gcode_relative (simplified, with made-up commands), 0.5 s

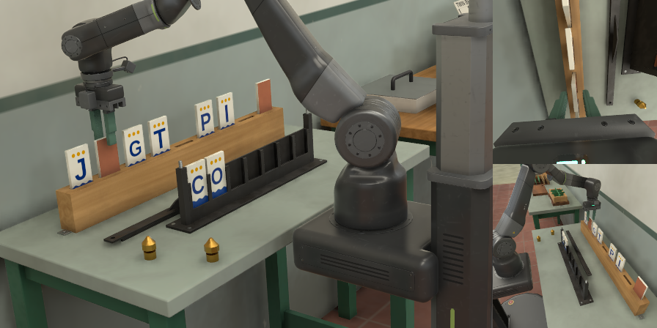R 624 181 173, 0 0 -100, -100 0 0, 30. Base. Camera -732 1320 671, 61 -73 -32, -78 -62 -7

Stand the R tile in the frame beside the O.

G91 G1 X0.3 Y0.2 Z-8.6 A0.0 B0.0 C0.0 S6.0
